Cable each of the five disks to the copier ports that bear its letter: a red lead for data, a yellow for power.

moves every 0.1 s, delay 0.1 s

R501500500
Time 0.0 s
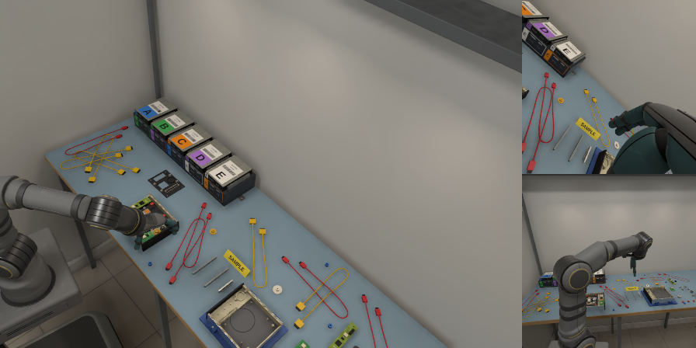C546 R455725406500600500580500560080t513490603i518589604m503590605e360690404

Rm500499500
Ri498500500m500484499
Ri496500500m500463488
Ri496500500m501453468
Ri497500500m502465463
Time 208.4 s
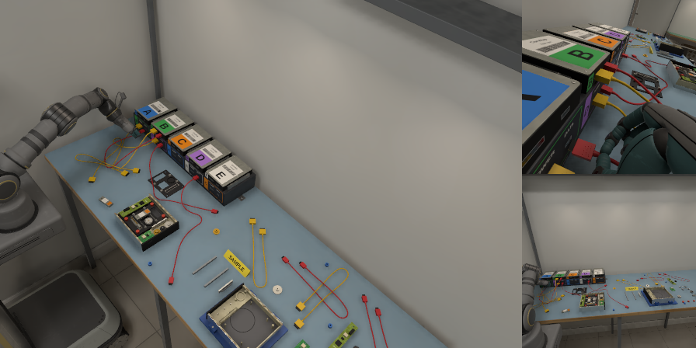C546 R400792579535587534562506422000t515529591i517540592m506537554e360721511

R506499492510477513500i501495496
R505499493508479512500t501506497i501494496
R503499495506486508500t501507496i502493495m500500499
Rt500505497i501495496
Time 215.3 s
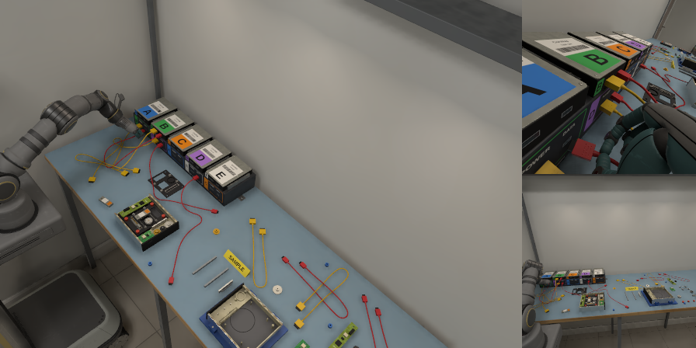C546 R401791578528590534576502435000t515529591i517540592m506537555e363716506

R502499502
R503499502m500500501
R503500501
hold
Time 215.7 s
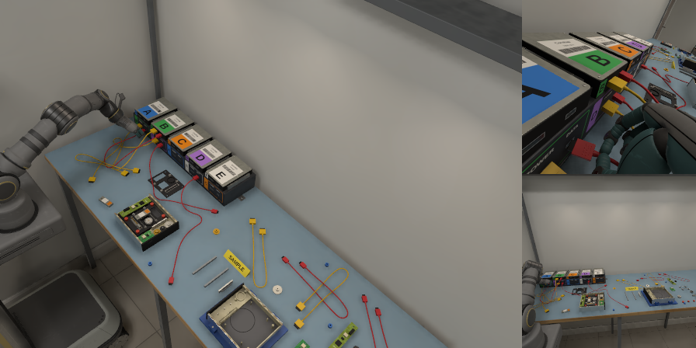C546 R402791579527590534576502435000t515529591i517540592m506537556e362717507

hold
R502500500t500505498
Ri500495497
Rt500506497i500495496m500500499
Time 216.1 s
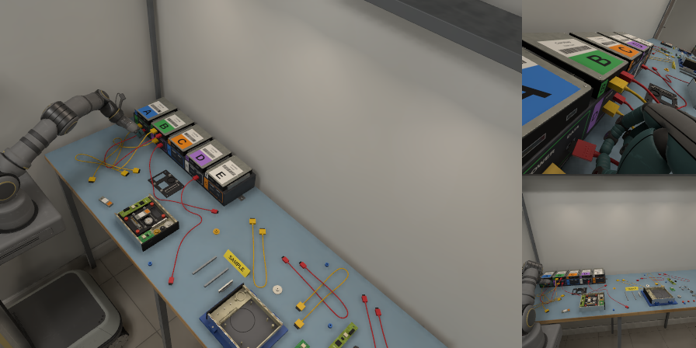C546 R402791579527590534576502435000t515529591i517540591m506537556e363717507

Rm500500498
Rt501507497i501494496
Rm500500498
Rm500500498
hold
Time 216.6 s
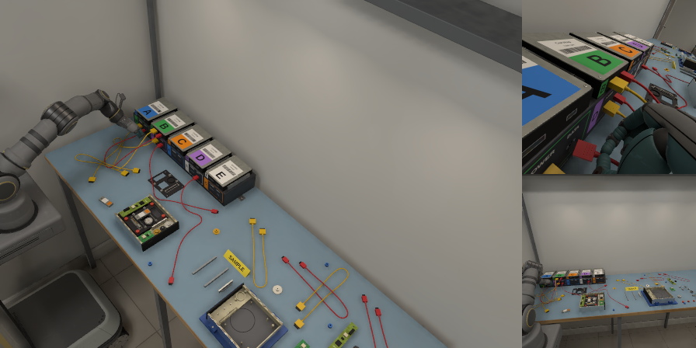C546 R402791579527590534576502435000t515529591i516540591m506538554e363717507

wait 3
R502500501
R503499502499501502500
R503499503497501503500
R503499503495501504500
hold
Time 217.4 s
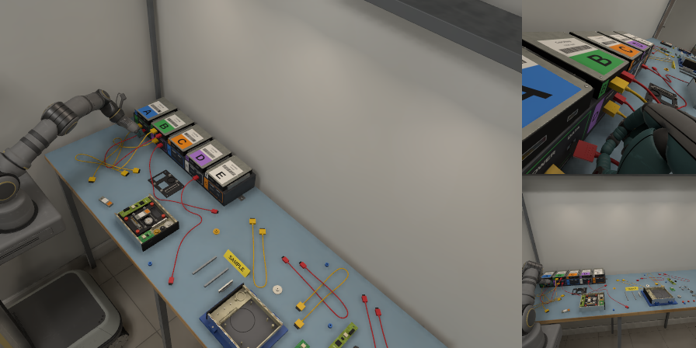C546 R403791579527590533575502434000t514529591i516540591m506537553e363718507

R503500502497500503500
hold
Ri501493495
hold
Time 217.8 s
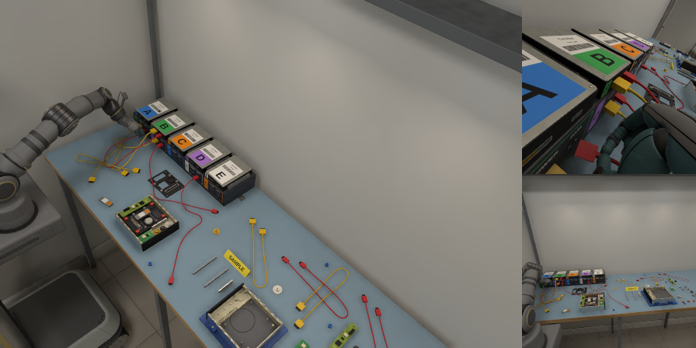C546 R403791579524592530575502434000t514529591i516540592m506537553e362719508

hold
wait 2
R503500502
R504500503
R504500504
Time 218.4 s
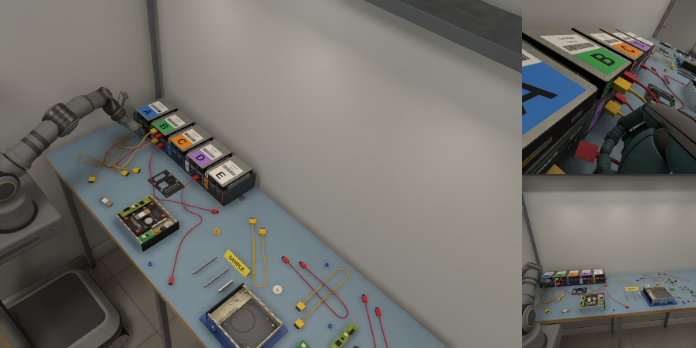C546 R403791579523593530575502434000t514529591i517540591m506537553e362719508

R504500504
hold
hold
hold
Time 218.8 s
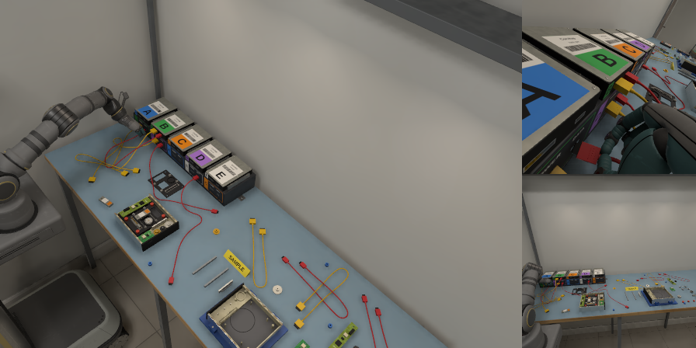C546 R403791580523593530575502434000t513529591i517540591m506537553e362720508

hold
hold
R503500502503500502500
R503500502506500506500
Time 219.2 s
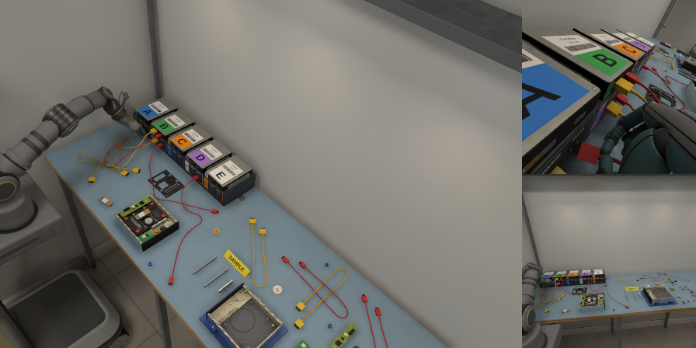C546 R403791579523593530575502434000t512530591i517540591m506537553e362720508

R503500502511500511500
R503501502515500515500
R504501501518500518500
R504501501519500519500
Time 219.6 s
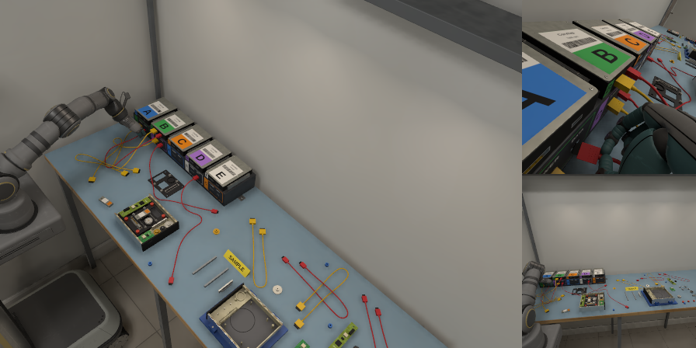C546 R403791580516591537575513435000t512530591i517540591m506537553e365718505

R503501502517500517500
R502501501514500514500
hold
R501499502505500505500
